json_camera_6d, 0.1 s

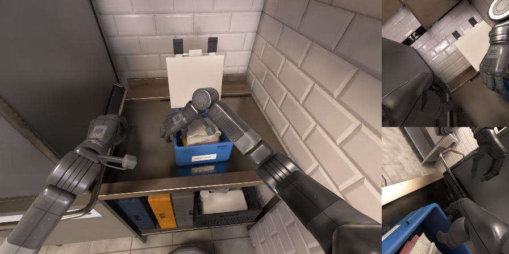R -62 44 666, -9 50 86, -94 24 -23, 35, tips 15 22 124, 21 71 126, 4 71 125, -13 72 122, -27 74 109. L -224 12 545, -1 11 99, 1 99 -11, 18, tips 15 -30 124, 21 -64 125, 4 -63 125, -13 -64 122, -27 -66 109. Base. Head -6 46. Camera 1477, 0 -70 -72
{"right": {"position": [-0.062, 0.044, 0.666], "rotation": [0.318, 0.835, -0.450, -0.944, 0.236, -0.229], "gripper": 0.035, "thumb": [0.015, 0.022, 0.124], "index": [0.021, 0.071, 0.126], "middle": [0.004, 0.071, 0.125], "ring": [-0.013, 0.072, 0.122], "little": [-0.027, 0.074, 0.109]}, "left": {"position": [-0.224, 0.012, 0.545], "rotation": [1.000, -0.012, 0.010, 0.013, 0.994, -0.109], "gripper": 0.018, "thumb": [0.015, -0.030, 0.124], "index": [0.021, -0.064, 0.125], "middle": [0.004, -0.063, 0.125], "ring": [-0.013, -0.064, 0.122], "little": [-0.027, -0.066, 0.109]}, "base": [0.000, 0.000, 0.000], "head": [-0.098, 0.798]}

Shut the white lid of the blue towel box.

{"right": {"position": [-0.064, 0.033, 0.653], "rotation": [0.291, 0.834, -0.469, -0.954, 0.216, -0.209], "gripper": 0.039, "thumb": [0.015, 0.020, 0.124], "index": [0.021, 0.074, 0.126], "middle": [0.004, 0.074, 0.125], "ring": [-0.013, 0.075, 0.122], "little": [-0.027, 0.077, 0.109]}, "left": {"position": [-0.224, 0.012, 0.545], "rotation": [1.000, -0.010, 0.012, 0.012, 0.994, -0.109], "gripper": 0.018, "thumb": [0.015, -0.029, 0.124], "index": [0.021, -0.063, 0.126], "middle": [0.004, -0.063, 0.125], "ring": [-0.013, -0.064, 0.122], "little": [-0.027, -0.066, 0.109]}, "base": [0.000, 0.000, 0.001], "head": [-0.097, 0.799]}
